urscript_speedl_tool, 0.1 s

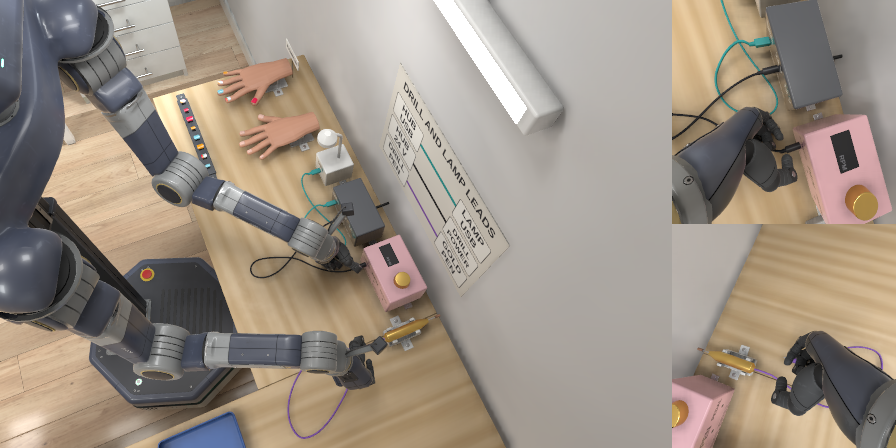R 142 1180 230, 28 74 61, 35 52 -78, 10, tips 18 29 106, 17 65 108, 7 43 74, -10 40 66, -21 39 59. L 127 1227 450, 69 63 -34, 30 -68 -67, 14, tips 17 -27 107, 17 -67 108, 7 -43 74, -10 -40 66, -21 -39 59. Base. Camera 2069, 6 91 41, 100 -6 0

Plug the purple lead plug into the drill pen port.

speedl(in_tool([-0.080, 0.042, -0.039, -0.59, 0.05, -0.40]), a=5) # right
rq_move(227) # right
set_thumb([0.000, 0.000, 0.000]) # right
set_index([0.000, 0.000, 0.000]) # right
set_middle([0.000, 0.000, 0.000]) # right
set_ring([0.000, 0.000, 0.000]) # right
set_little([0.000, 0.000, 0.000]) # right
speedl(in_tool([0.025, -0.057, -0.165, -0.14, -0.13, 0.29]), a=5) # left
rq_move(222) # left
set_thumb([0.000, 0.000, 0.000]) # left
set_index([0.000, 0.000, 0.000]) # left
set_middle([0.000, 0.000, 0.000]) # left
set_ring([0.000, 0.000, 0.000]) # left
set_little([0.000, 0.000, 0.000]) # left
set_base([0.000, 0.000, 0.00])
